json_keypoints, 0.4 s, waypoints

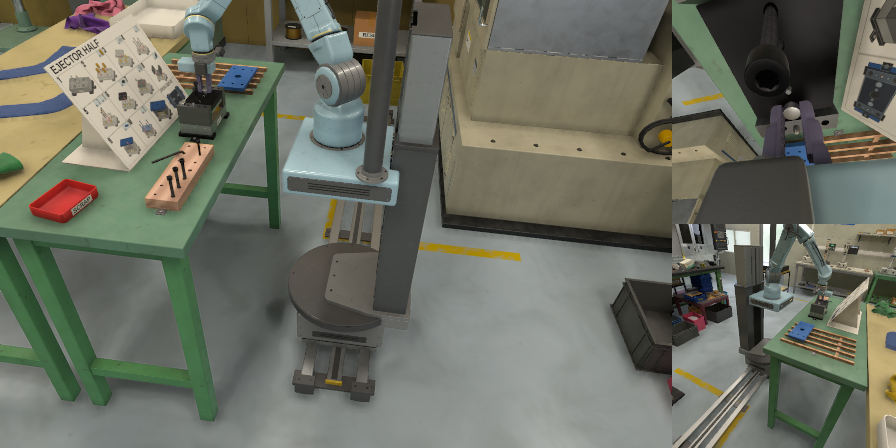R 482 -77 930, 0 0 -100, 100 1 0, 16. Base. Camera -92 1323 1597, 8 -77 -63, -99 -14 4
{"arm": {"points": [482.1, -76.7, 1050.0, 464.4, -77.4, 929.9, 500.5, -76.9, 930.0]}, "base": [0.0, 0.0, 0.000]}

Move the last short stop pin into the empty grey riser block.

{"arm": {"points": [482.4, -78.2, 1064.7, 472.9, -78.6, 944.6, 493.0, -78.4, 944.7]}, "base": [0.0, -0.1, 0.000]}
